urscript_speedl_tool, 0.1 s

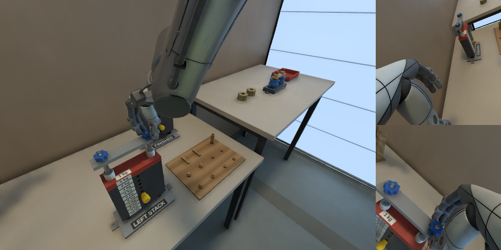R -110 271 339, 0 100 0, -77 0 63, 31, tips 15 26 133, 26 71 134, 8 76 136, -11 45 62. L -499 200 307, 1 100 -1, -24 0 -97, 62, tips 12 -12 134, 26 -90 135, 7 -90 135, -11 -43 71. Base. Head -11 36. Camera 572, 0 59 81, 100 0 0

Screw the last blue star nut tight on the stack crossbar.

speedl(in_tool([0.000, 0.000, 0.000, 0.00, 0.00, 0.00]), a=5) # right
rq_move(152) # right
set_thumb([0.000, 0.000, 0.000]) # right
set_index([0.000, 0.000, 0.000]) # right
set_middle([-0.010, -0.001, -0.004]) # right
set_ring([0.000, -0.002, 0.016]) # right
speedl(in_tool([0.000, 0.000, 0.000, 0.00, 0.00, 0.00]), a=5) # left
rq_move(104) # left
set_thumb([0.000, 0.000, 0.000]) # left
set_index([0.000, 0.000, 0.000]) # left
set_middle([0.000, 0.000, 0.000]) # left
set_ring([0.000, 0.000, 0.000]) # left
set_base([0.000, 0.000, 0.00])
set_head([0.00, 0.00])
